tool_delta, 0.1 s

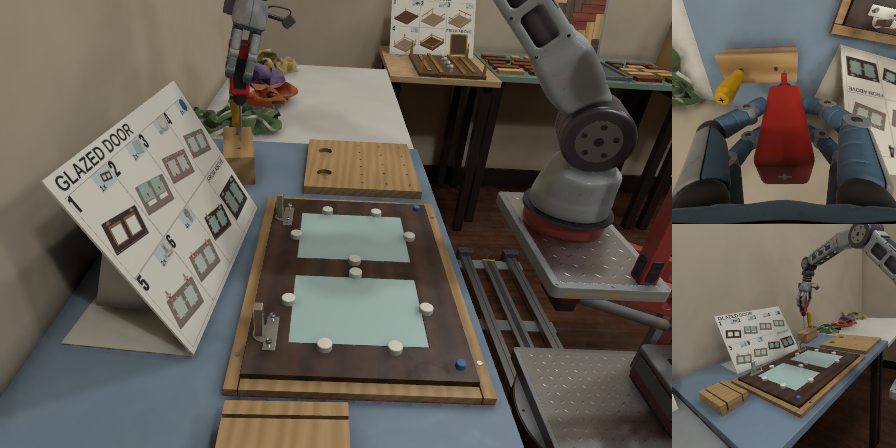R -191 280 1052, -24 97 -4, 17 1 -99, 35, tips 18 -25 146, 18 26 146, -18 26 146, -18 -24 146. Base. Camera 1356, 3 53 85, 100 -5 0

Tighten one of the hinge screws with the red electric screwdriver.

R522546496500501500486t500529487i500459480m500460480r500539481 B500500500
